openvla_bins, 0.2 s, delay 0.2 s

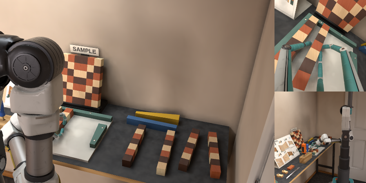R -343 156 1337, 18 21 96, 96 16 -22, 36, tips 0 -43 200, 13 8 200, -13 8 200. Base. Camera 878, 2 -85 -53

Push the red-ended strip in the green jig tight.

130 123 128 133 123 140 54 128 128 128 128 128 128 128 128 128 128 128 128
